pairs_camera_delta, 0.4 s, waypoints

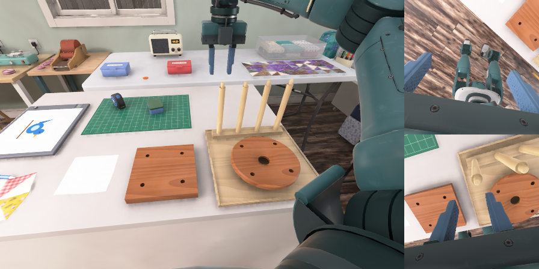R 54 -191 531, 0 77 64, 100 -4 5, 40. L -314 -47 151, 0 76 65, 85 -34 40, 110. Base. Head -31 40. Camera 476, 0 -76 -64

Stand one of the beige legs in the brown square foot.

R: position x=+3 y=-9 z=+14 rotation rx=+0.6 ry=+0.1 rz=+0.1 | L: position x=+0 y=+0 z=+0 | base forward=+0 left=+0 turn_left=+0.0
